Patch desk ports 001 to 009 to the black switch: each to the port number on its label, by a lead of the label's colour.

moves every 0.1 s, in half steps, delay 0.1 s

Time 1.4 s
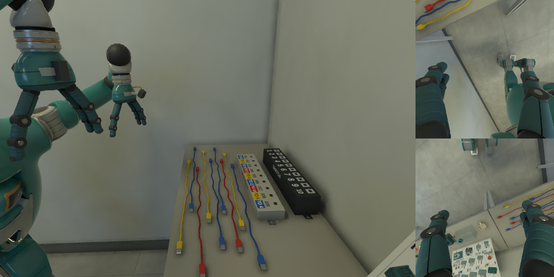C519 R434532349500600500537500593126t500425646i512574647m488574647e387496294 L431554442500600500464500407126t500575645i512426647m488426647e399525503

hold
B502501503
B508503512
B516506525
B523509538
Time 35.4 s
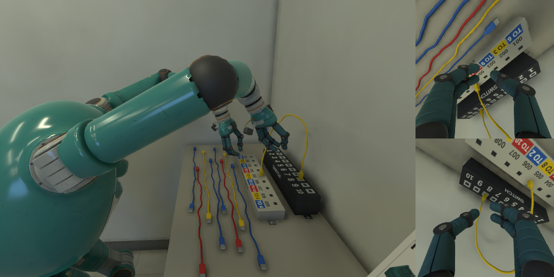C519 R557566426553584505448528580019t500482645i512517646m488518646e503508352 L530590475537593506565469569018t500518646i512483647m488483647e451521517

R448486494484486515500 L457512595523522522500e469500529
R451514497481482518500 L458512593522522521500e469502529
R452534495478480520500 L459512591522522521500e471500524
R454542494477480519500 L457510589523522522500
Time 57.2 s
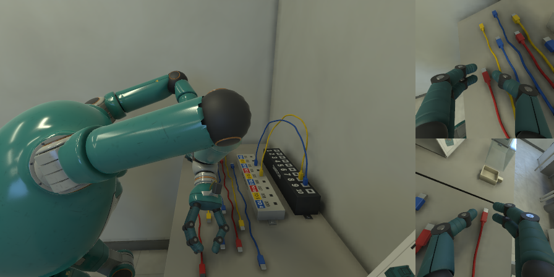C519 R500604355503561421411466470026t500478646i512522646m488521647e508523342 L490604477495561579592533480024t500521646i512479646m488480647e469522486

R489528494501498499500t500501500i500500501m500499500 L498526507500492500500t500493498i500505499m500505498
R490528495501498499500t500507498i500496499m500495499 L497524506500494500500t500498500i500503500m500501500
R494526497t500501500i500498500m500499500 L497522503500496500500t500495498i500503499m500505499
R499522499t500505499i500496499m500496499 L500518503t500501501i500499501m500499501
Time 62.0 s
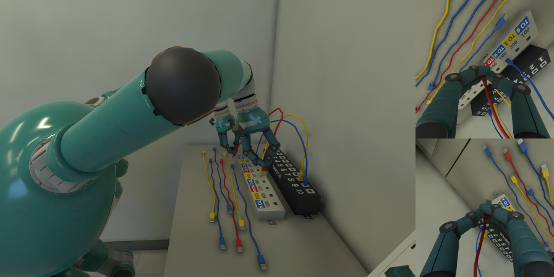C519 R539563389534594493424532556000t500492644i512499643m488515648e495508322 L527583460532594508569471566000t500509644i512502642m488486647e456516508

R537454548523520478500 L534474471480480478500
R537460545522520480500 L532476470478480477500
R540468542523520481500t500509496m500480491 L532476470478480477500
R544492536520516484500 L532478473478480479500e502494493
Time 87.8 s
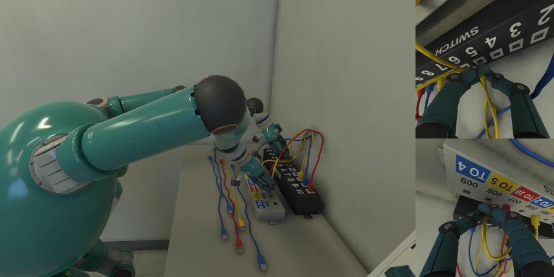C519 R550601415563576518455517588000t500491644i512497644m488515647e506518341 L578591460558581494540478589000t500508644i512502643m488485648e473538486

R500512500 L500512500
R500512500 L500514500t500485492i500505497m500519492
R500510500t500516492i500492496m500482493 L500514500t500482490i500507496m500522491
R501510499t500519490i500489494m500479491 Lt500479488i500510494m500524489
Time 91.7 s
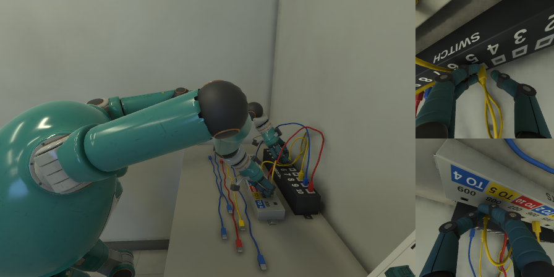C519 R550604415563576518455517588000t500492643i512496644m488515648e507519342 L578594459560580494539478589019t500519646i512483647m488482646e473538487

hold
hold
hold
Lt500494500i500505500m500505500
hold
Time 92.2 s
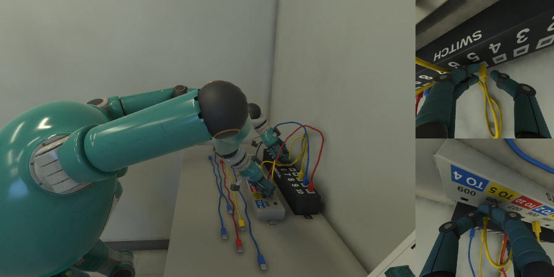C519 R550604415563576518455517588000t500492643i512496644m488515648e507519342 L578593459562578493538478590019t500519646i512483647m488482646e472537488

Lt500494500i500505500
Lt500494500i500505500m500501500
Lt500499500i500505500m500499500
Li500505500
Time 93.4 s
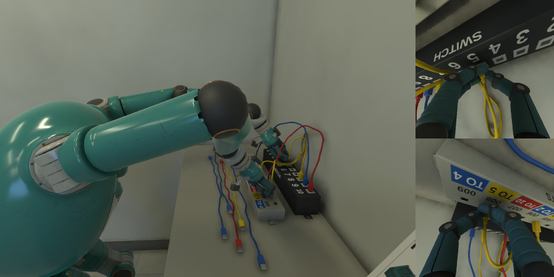C519 R550604415563576518455517588000t500492643i512496644m488515648e507519342 L578593459562578493538478590000t500508644i512501643m488485646e472537488

Lt500473483i500512493m500525488
Lt500471480i500514491m500527486
L500500497
Lt500471480m500528486
Lt500471481
Li500513492
L500504497
L500510497
L500516497
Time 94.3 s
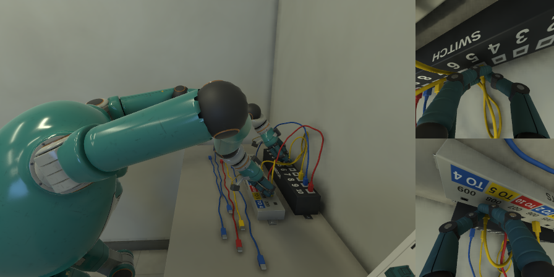C519 R550604415563576518455517588000t500492643i512496644m488515648e507519342 L578594459562578493538478590000t500507644i512504641m488485646e472537488

L500524497
Rt500516491i500492495m500481492 L501530499
Rt500519489i500490494m500479491 L501534499
Rt500522487i500487492m500476489 L501536499
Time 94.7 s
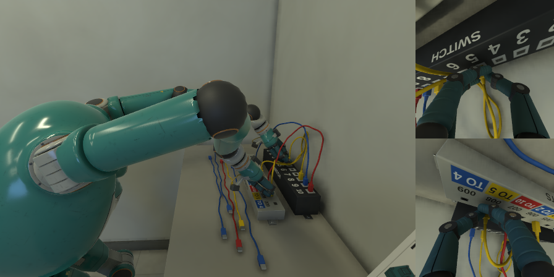C519 R550604415563575518455517588000t500492643i512496643m488515648e507520342 L579594459563577493537478590000t500507643i512504641m488485646e472538488

Rt500524485i500485491m500474488
Rt500527482i500484489m500471486 L500532497
Rt500528481i500483489m500470485 L500526497
L499518496
L497512497
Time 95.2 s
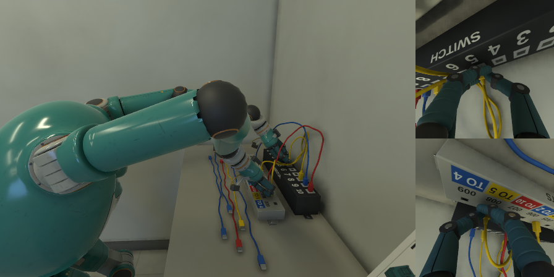C519 R550604415563575517455517588000t500493643i512494642m488515648e507520342 L579594460563577493537478590000t500507643i512504641m488485646e472538488

L497506497
L497500494
Rt500523486i500488492m500473488 L497498494
Rt500518490i500492495m500478490
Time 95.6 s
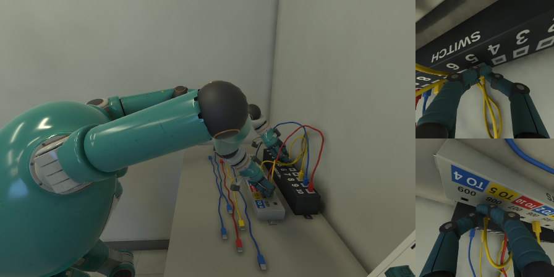C519 R550604415563576518455517588000t500493643i512494642m488515648e507520342 L579594460562578493537478590000t500507643i512504641m488485646e472538488

Rt500512494i500496498m500483493
Rt500511495i500497498m500484494
hold
Rt500506497i500497498m500492497 Lt500474483i500510493m500525488
Rt500501500i500499500m500499500 Lt500488493i500498500m500515494
Rt500499500i500501500m500501500 Lt500505500i500484504m500503499
Rt500498500i500502500m500503500 Lt500511502i500480505m500498500
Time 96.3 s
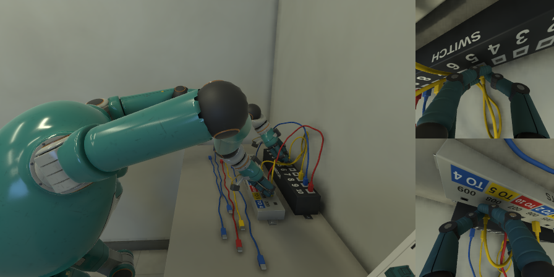C519 R550604415563576518455517588000t500491644i512496643m488516648e507519342 L579594459562578493537478590000t500507643i512503641m488485646e472537488

Rt500497499i500504499m500503499 Lt500511502
Rt500493500i500512501m500505499 Lt500510502i500488503m500497500
Rt500494501i500517503m500503499 Lt500504501i500495501m500498500
Rt500495502i500516503m500500499 Lt500500501m500499500
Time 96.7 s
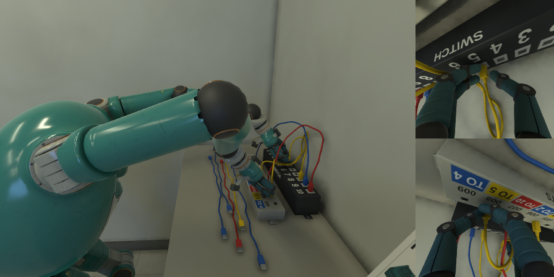C519 R550604415563576518455517588008t500487643i512503643m488520647e507519342 L578594459562578493538478590020t500520646i512484646m488483646e472537488

Rt500497501m500497499 Lt500498500
Rt500498501i500506501
Rt500498501i500506502
Ri500506502
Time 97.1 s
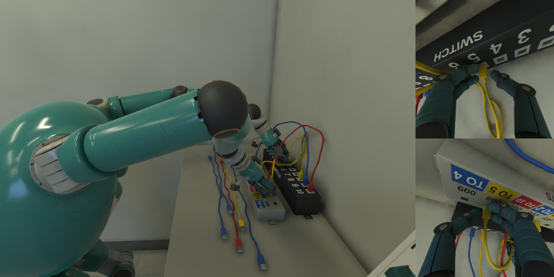C519 R550604415563576518455517588016t500483645i512513645m488519646e507519342 L578594459562578493538478590019t500519646i512483646m488482646e472537488

Ri500507502m500499500
Ri500507502
R497500500i500507502 L501502501
R493494498i500507502
R486484497i500507502m500499500
R476470492i500502501
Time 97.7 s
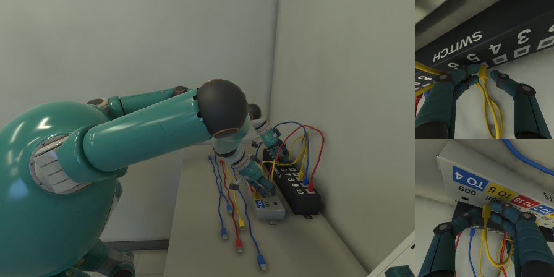C519 R549603415563576518455517588020t500482646i512520647m488518647e507519342 L578594459562578493538478590019t500519646i512483646m488482646e472537488

R464458487i500498500 L497498500
R453452479i500496499 L493492501
R449458468e476472460 L487484498
R448470456e473478451 L482476495
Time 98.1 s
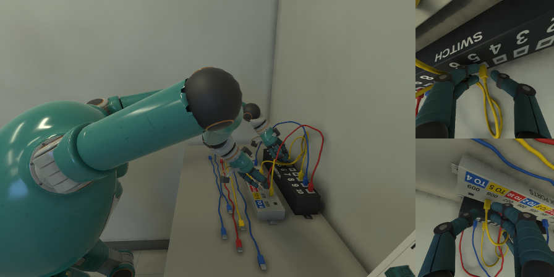C519 R541594411563575518455517588020t500482646i512519647m488518647e503514336 L577593459562578493538478590019t500519646i512483646m488482646e472537488

R456484453e476488451 L481476485
R470494462i500499500 L483480470
R484500477 L487484457
L492490447
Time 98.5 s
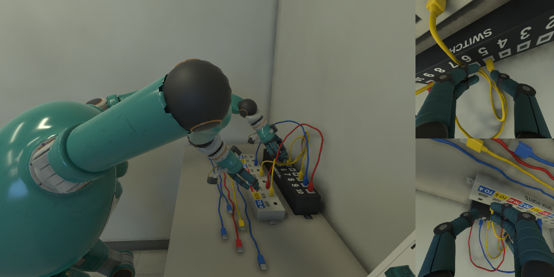C519 R533591403563575518455517588019t500482646i512518647m488517647e499511327 L574588454562578493537478590019t500519646i512483646m488482646e470531490

L490490449
L489484459
L490482474
L491482487
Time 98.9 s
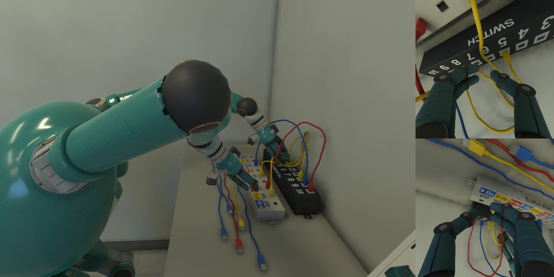C519 R532591402563576518455517588019t500482646i512517647m488517647e498511325 L571585444562578493537478590019t500519646i512483646m488482646e471527485

L493488496
hold
hold
hold
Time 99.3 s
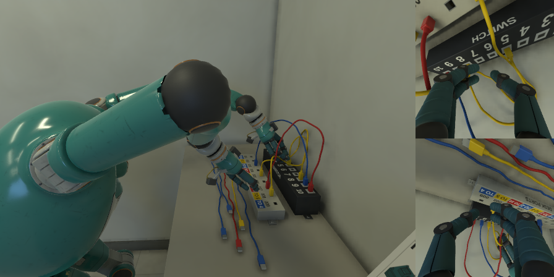C519 R532591402563576518455517588019t500482646i512517647m488517647e498511325 L570583444562578493537478590019t500519646i512483646m488482646e470526485

L499500501
hold
L497496500
R500500500497496503500 L490486501501502501500
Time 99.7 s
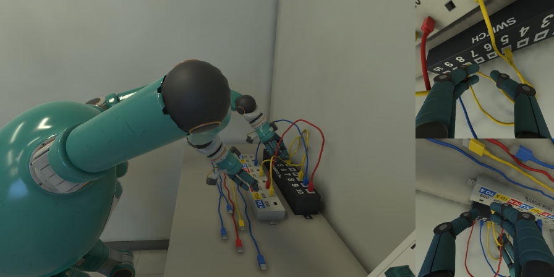C519 R532591402563576518455517588019t500482646i512517647m488517647e498511326 L570583444562578493537478590019t500519646i512483646m488482646e470526486

R500500500493492507500e500504494 L479470503504504504500
R500500497485488511500e502506493 L462448506505506506500
R497500494481484515500 L446432507507508507500
R492502488478480518500 L439422508508508509500
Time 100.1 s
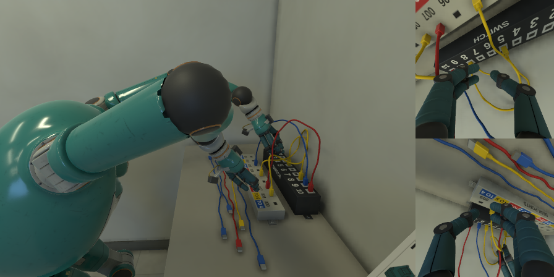C519 R532591401557580516448521583019t500482646i512517647m488517647e498512325 L564575445560580494541477588019t500519646i512483646m488482646e468521488

R488502484477480519500 L436424510510508510500
R488504478474480519500 L440440518514512512500
R487506477474478519500e502510493 L448464529516514515500
R487506477475478520500e504514493 L457500542519516518500
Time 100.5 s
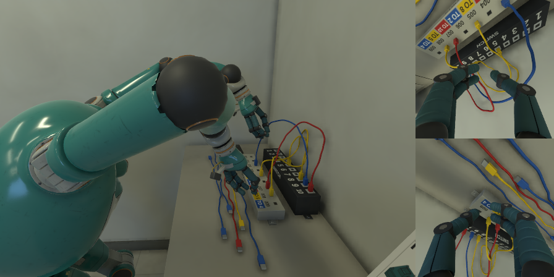C519 R530592397544589508433527569019t500482646i512517647m488517647e497510324 L550560448553585496550473582019t500519646i512483646m488482646e460510494

R488506476475480520500 L464526553521520519500
R487506477475480518500 L467538558522522521500
R484508477475478518500 L467542558523520522500
R484508477475478520500 L467544558523520522500
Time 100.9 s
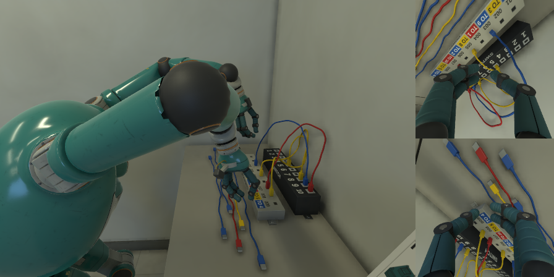C519 R526593392531595497420528553019t500482646i512517647m488517647e498512324 L542566459539592503565470569019t500519646i512483646m488482646e457509499

R487508477475480520500 L467544558523522522500
R487506480475480518500 L467544561523522522500e495506513
R485506481475478518500 L468542560525522521500
R488504484475478518500 L467540555525522521500
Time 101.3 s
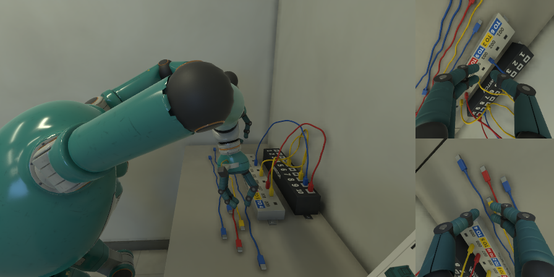C519 R523595387519597483409524534019t500482646i512517647m488517647e499512327 L534575472525596514580471552019t500519646i512483646m488482646e456512503

R489504488474480519500e511494539 L466542554523522522500
R488506492474480519500e511494541 L469538548523520522500
R487506495477480519500t500495500i500505500m500505500e511498541 L470532539523520519500
R488506492477480519500t500493500i500507500m500507500 L472526526523522519500
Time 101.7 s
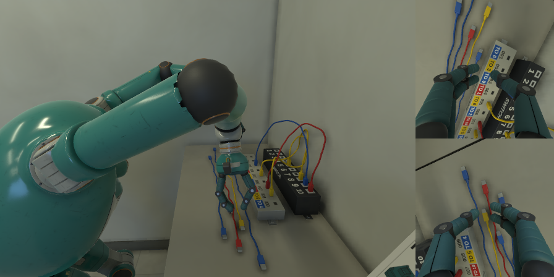C519 R519596384509593465402514513020t500481646i512518647m488518647e502511337 L526584484512595529592479532019t500519646i512483646m488482646e456514505

R488504492475480518500 L474520522523522522500t500505500i500495500m500495500
R488506492474478519500 L474520519523522522500t500507500i500493500m500493500
R488506492475478520500 L474520519523522522500
R488506492477480519500 L472520517523522522500
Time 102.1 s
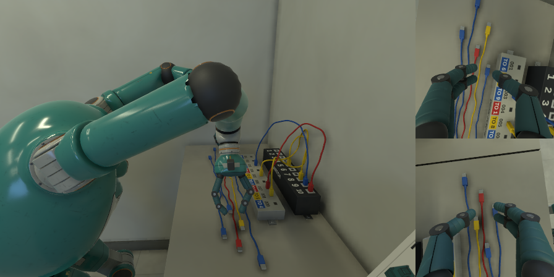C519 R517597382503587451400502497032t500475646i512524647m488524647e504512343 L521588488504591542598489515029t500523646i512478646m488478646e458515503

R486506494475480518500 L471520519523522522500
R486506494475478518500 L471520519525522521500
R489506494475478518500 L471522519523520519500
R488506492475480518500 L472522517522522521500
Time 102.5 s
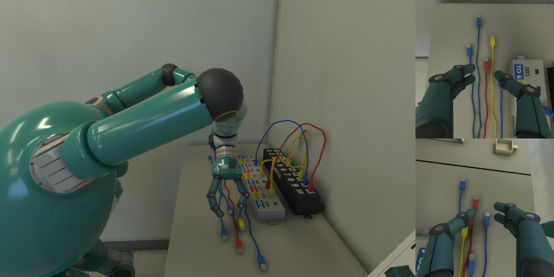C519 R514598380501577436402487482033t500475646i512524647m488524647e506515352 L514592493498582558600504498033t500525646i512476646m488476646e460516501

R486508494477480519500 L472520517523522522500
R490514495480482516500e504516540 L472520517523522522500
R494520497483486514500 L472522517522520521500
R496518498488490508500 L478526515519518518500e512508483
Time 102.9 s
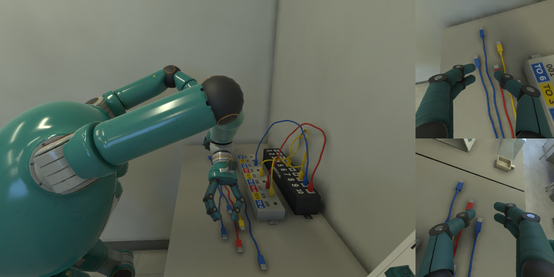C519 R512600379502565424408471472033t500475646i512524647m488524647e507519360 L508596497496570571596522484033t500526646i512476646m488476646e462517498

R497514500493494504500 L485526511516516515500
R500508500 L493522504512512510500
L496518501505506506500
hold
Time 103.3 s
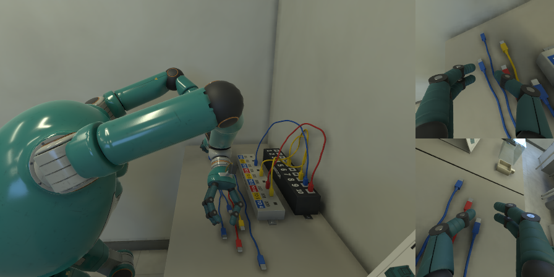C519 R512603378503562421410467471033t500475646i512524647m488524647e508521365 L506602499497562579592533477033t500526646i512476646m488476646e465520495

L500502500500500500500
L500500500
hold
hold
R503502509 L501500510500496500500
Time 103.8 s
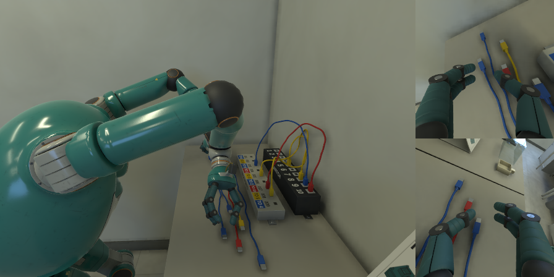C519 R512602378503562421410467471033t500475646i512524647m488524647e508521364 L506602499497562579591533477033t500526646i512476646m488476646e465520495

R506502519501498501500 L503498521500492500500
R509502530500496503500 L506498533500490500500
R512502533499496501500 L507498537500488500500
R512502530 L506500533501488501500
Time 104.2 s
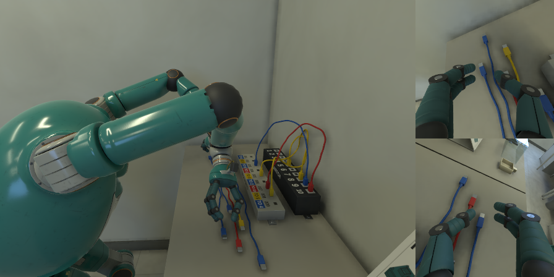C519 R513603383504562422411466469033t500475646i512524647m488524647e508522367 L506601504492562578593533483033t500526646i512476646m488476646e465521496

R508502523500498500500 L505498526501492501500
R504502513 L502498514500496500500
hold
hold
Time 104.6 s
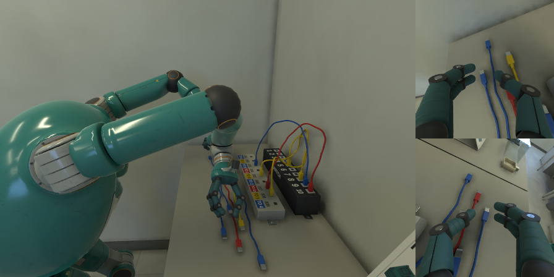C519 R514603387505562421411466468033t500475646i512524647m488524647e508524372 L507601509488561578593534488033t500526646i512476646m488476646e464522498

hold
R497506497t500506500i500495500m500495500 L497508500t500494500i500505500m500505500
R494514497 L491516503
R492522494i500495500m500495500 L488522505t500494500
R489526494500502500500t500503499i500498499 L488526508500498497500t500498499i500501500m500501500
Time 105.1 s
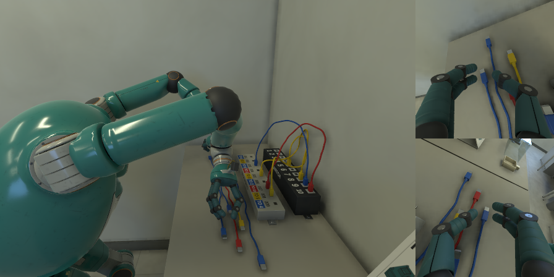C519 R514605387505562421411466468024t500480646i512520647m488521647e508525372 L506603509488561578593534488024t500521646i512479646m488479646e464523499

R489528494t500510497i500492498m500493498 L487528507t500493498i500504499m500504499
R493526496t500503499i500497499m500498499e501510507 L488526505t500499500i500503500m500503500
R497522497t500507497i500494498m500495498 L494522503t500496499i500503499m500503499
R499518499t500496502i500502501m500501501 L499520501t500502501i500501501m500501501
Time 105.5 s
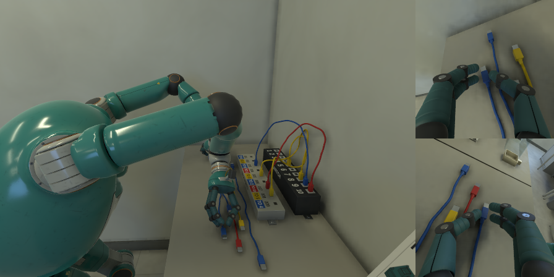C519 R512611386504562421411466469013t500486644i512515646m488516645e509528373 L503609510488561578594533489017t500517645i512482646m488482646e465526500

R499516499 L500516500
R500512500t500499502i500499501m500499501 L500512500t500497501i500503501m500503501
R501508501t500504501i500497501m500496501 L500508500i500505500m500505500
R501506501t500505500i500496500 L499508501t500495500i500506500m500506500
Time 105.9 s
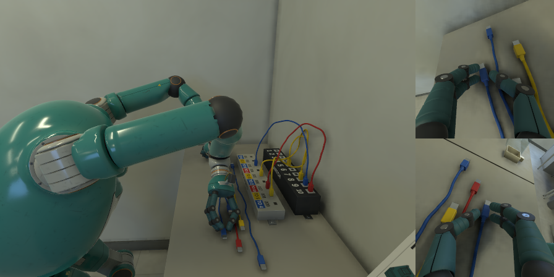C519 R512614385504562421411466469015t500484645i512515646m488516646e509530373 L504612510488561578594532488014t500515645i512484647m488484647e465528500

R500506500t500505500i500496500m500495500 L500506503t500495500i500506500m500506500
Rt500499500i500495500m500499500 L499508501t500501500i500506500m500501500
R497506500t500499500i500495500 Lt500501500i500506500
Ri500495500 Li500506500
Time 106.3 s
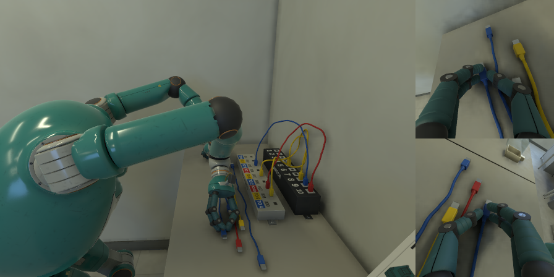C519 R512614385504562421411467469008t500488645i512511647m488514648e509531374 L504612510489561578594532489007t500512645i512491647m488486648e466528500

Ri500495500m500499499 Lt500487495i500509496m500513495
R500506500t500505498i500496498m500493497 Lt500476487i500517490m500523490
Rt500518492i500488494m500483493 Lt500468479i500522485m500531484
Rt500528483i500480488m500474488 Lt500471481i500517488m500532483
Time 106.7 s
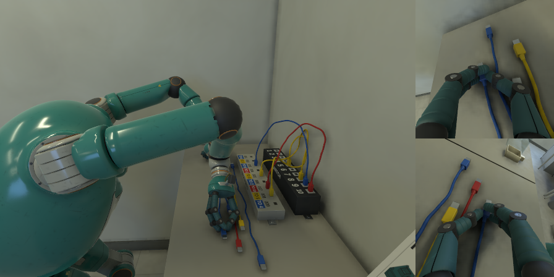C519 R512614385504561421411467469003t500489644i512505646m488514647e509531374 L504613510488561578594532489000t500508644i512501643m488485647e466529500

Rt500529481i500480488m500471485 Lt500473483i500514491
Rm500469484 Lm500533483
Rt500526483
Ri500487492m500468484
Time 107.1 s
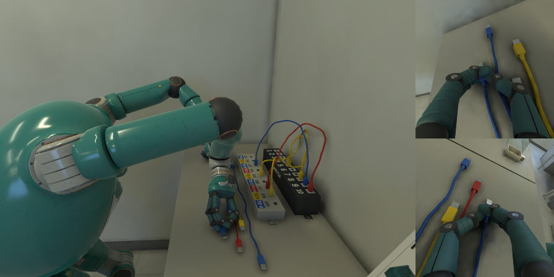C519 R512615386504561421411466469000t500493643i512497641m488515647e509531374 L504613510488561578594533489000t500507643i512503641m488485647e466529500

R497500500 L497502500
R497496500 L497498500
R499486499 L497484500
R500474500t500521488i500490494m500471486 L500466500t500477486i500512493m500532483
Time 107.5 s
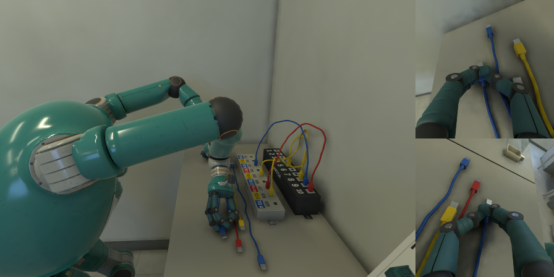C519 R511614385504562421411466469000t500493643i512497641m488515647e509531373 L503612510488561578594533488000t500506643i512503641m488485648e466528500

R500464500503502497500t500515492i500494497m500476489 L504454499496496496500t500482490i500508496m500528486
R500460500506506495500t500510496i500499500m500480492 L510452496492492491500t500488494i500503498m500524489e483464508
R506466503510510490500t500509496m500481492 L517456495485486487500t500492497i500501500m500521491e483470511
R511474503513514488500 L526462492481482482500e481476515
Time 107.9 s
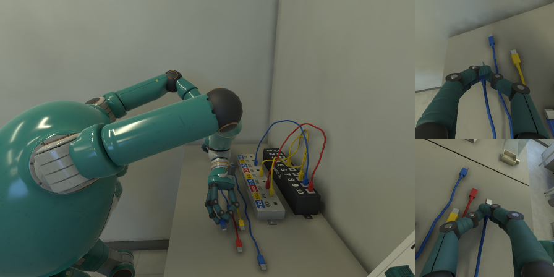C519 R512606386504564423409470470000t500492644i512498642m488515647e509526370 L505603510488565575596528491000t500507643i512502642m488485648e463522501

R515480505519518485500 L531466493480480478500t500490496i500502499
R518482505522520482500e496474466 L533466491478480477500
R520486504522520482500e494474467 L533466491475480476500
R518486505522520482500 L533466491475480476500
